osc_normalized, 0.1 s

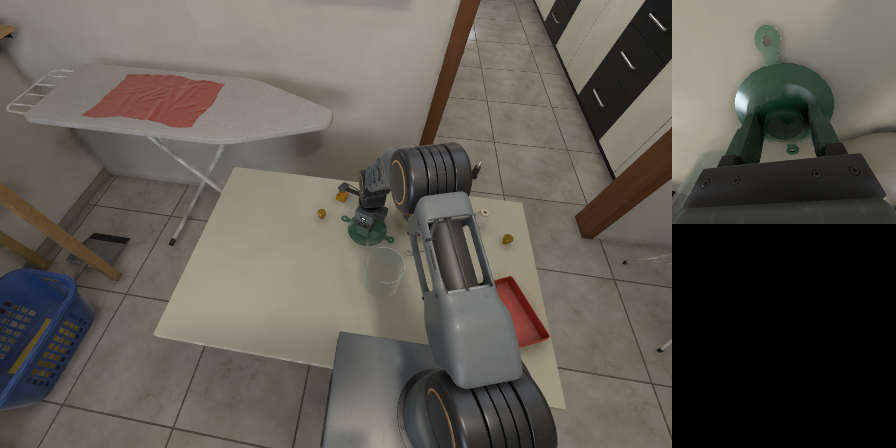R 552 161 29, -1 1 -100, 93 -36 -1, 56. Base. Camera 11 177 812, 56 8 -83, 15 -99 0

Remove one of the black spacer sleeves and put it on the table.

[0.003, -0.003, 0.119, 0.000, 0.000, 0.000, 0.40, 0.000, 0.000, 0.000]
